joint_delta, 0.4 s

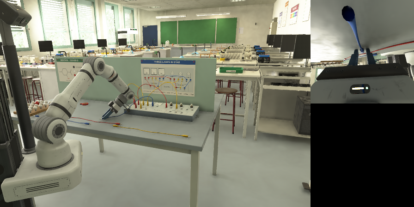R joints -45 48 86 32 88 30, 322 431 15, -76 -3 -64, 4 -100 0, 24. Torso joints 432. Base. Camera 260 -1012 525, 27 92 -29, 96 -29 -3

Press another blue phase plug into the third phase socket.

R500501500500499499478 B500500500
